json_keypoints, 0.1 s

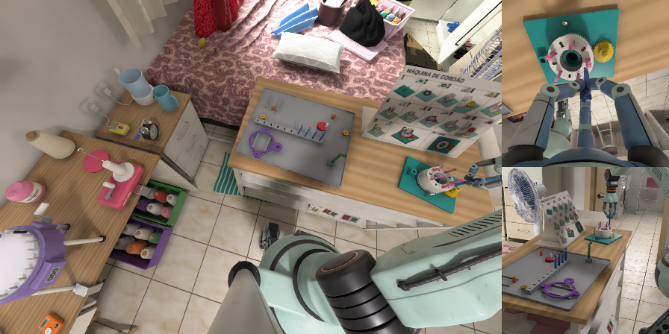R 392 -475 144, -1 -1 -100, -79 -62 2, 3, tips 0 -9 146, 9 6 146, -8 4 147. Base. Camera 27 225 704, 35 10 -93, 26 -96 0
{"arm": {"points": [393.0, -473.6, 264.2, 400.6, -468.1, 144.0, 382.6, -482.3, 144.4], "thumb": [0.0, -8.7, 145.7], "index": [9.4, 5.6, 146.0], "middle": [-7.6, 4.4, 146.5]}, "base": [0.0, 0.0, 0.000]}

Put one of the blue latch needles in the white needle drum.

{"arm": {"points": [392.5, -472.0, 254.2, 399.2, -468.1, 134.0, 383.5, -480.5, 134.4], "thumb": [0.0, -6.6, 144.7], "index": [3.3, 2.9, 143.0], "middle": [-1.7, 3.1, 143.7]}}
